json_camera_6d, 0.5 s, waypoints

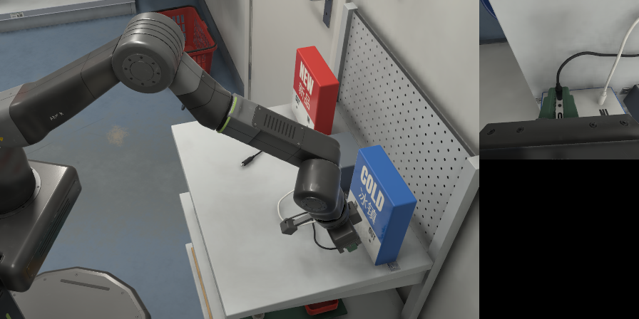R 228 172 1144, 40 55 73, -27 -69 67, 10. Base. Camera 1790, 0 -70 -72
{"arm": {"position": [0.228, 0.172, 1.144], "rotation": [-0.874, 0.470, 0.128, -0.274, -0.692, 0.668], "gripper": 0.010}, "base": [0.000, 0.000, 0.000]}

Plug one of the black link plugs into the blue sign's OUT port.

{"arm": {"position": [0.248, 0.170, 1.146], "rotation": [-0.874, 0.469, 0.128, -0.274, -0.692, 0.668], "gripper": 0.000}, "base": [0.000, 0.000, 0.000]}
